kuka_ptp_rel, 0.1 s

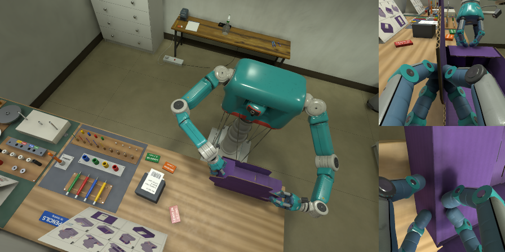R joints 70 42 -55 86 97 -76 3, 514 -87 77, -5 50 -87, 65 67 35, 35, tips 0 -32 123, 9 0 116, 0 16 118, -26 0 122. L joints 47 42 -27 67 -40 68 -127, 574 177 146, 11 -99 -1, -69 -8 72, 0, tips 0 6 122, 8 0 122, 0 -7 123, -8 0 123. Torso joints 362. Base. Camera 920 -202 1077, -51 -12 -85, -36 93 8

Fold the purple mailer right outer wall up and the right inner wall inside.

R: PTP_REL {A1 0.07, A2 0.00, A3 -0.01, A4 -0.01, A5 -0.05, A6 -0.14, A7 0.04}
R: GRIP(46.1)
R: SET_index({index_x 7.5, index_y 0.0, index_z 2.6})
R: SET_middle({middle_x 0.0, middle_y 3.3, middle_z 0.7})
R: SET_ring({ring_x -2.0, ring_y 0.0, ring_z 0.2})
L: PTP_REL {A1 -0.39, A2 -0.15, A3 0.55, A4 0.57, A5 -0.34, A6 1.13, A7 -2.70}
